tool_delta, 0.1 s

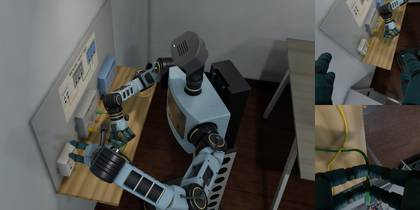R -123 1247 941, 23 81 -54, 88 -41 -24, 0, tips 19 -5 108, 19 6 108, -19 9 108, -19 -9 108. L -168 829 607, -30 67 68, 95 29 14, 112, tips 19 66 131, 19 -66 131, -19 -66 131, -19 66 131. Base. Camera 1338, 2 72 70, 100 -3 0

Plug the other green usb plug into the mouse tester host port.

R551500458490485516500t500511490i500483483m500482483r500518483 L500500500 B500500500
